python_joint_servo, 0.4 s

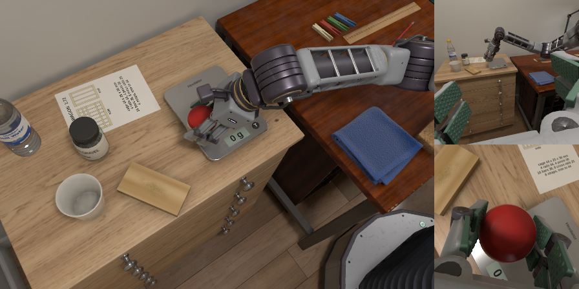R joints -9 53 31 103 -142 87 33, 493 -707 894, 37 -35 -86, -69 -73 1, 61. L joints 46 31 -26 96 -55 81 -38, 537 51 1134, -26 -96 -13, -94 21 28, 112. Torso joints 279. Camera 708 -426 1536, -30 -31 -90, -82 57 7
right.servo_j([-0.158, 0.930, 0.536, 1.794, -2.476, 1.527, 0.569])
right.gripper.move(0.061)
left.servo_j([0.810, 0.548, -0.452, 1.674, -0.959, 1.418, -0.667])
left.gripper.move(0.112)
torso.move(0.279)

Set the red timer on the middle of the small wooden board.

right.servo_j([0.104, 1.049, 0.205, 1.643, -2.396, 1.431, 0.578])
right.gripper.move(0.051)
left.servo_j([0.810, 0.549, -0.450, 1.677, -0.958, 1.417, -0.665])
torso.move(0.278)
